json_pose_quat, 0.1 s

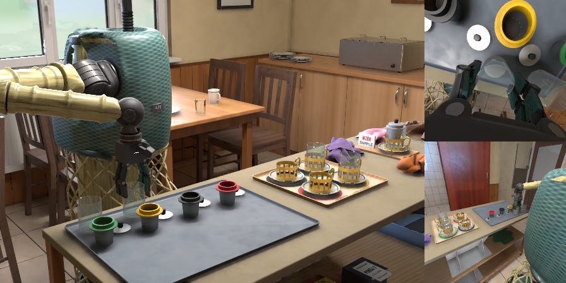R 502 -386 96, 0 0 -100, -17 -99 0, 65. Base. Camera 1636 -1311 669, -63 72 -29, 75 66 -1
{"arm": {"position": [0.502, -0.386, 0.096], "rotation": [0.000, -0.996, 0.086, 0.002], "gripper": 0.065}, "base": [0.000, 0.000, 0.000]}

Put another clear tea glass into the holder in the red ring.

{"arm": {"position": [0.509, -0.377, 0.133], "rotation": [0.000, -0.996, 0.085, 0.002], "gripper": 0.061}}
